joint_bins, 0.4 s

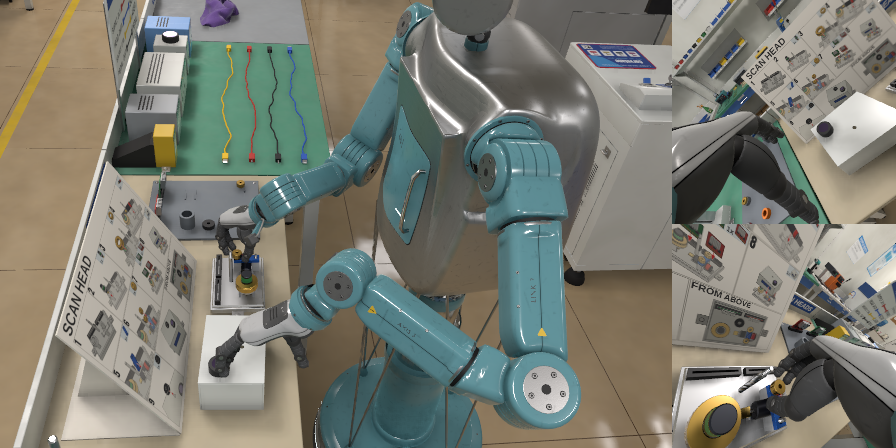R joints 24 -4 -46 92 -28 -108 83, 435 -66 865, 0 0 -100, 68 -74 0, 28, tips 14 25 124, 25 67 126, 5 68 125. L joints 9 59 -10 131 40 -76 37, 414 317 987, 1 0 -100, -100 6 -1, 96, tips 15 12 123, 21 -106 124, 4 -107 125. Torso joints 373. Base. Camera 478 917 1775, -19 -74 -64, -98 17 9

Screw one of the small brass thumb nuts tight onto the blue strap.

133 147 115 143 150 138 116 76 128 128 128 128 128 128 128 128 128 129 128 128 128 128 127 128 255 128 128 128 128 128 128 128 128 128 128 128 128 128
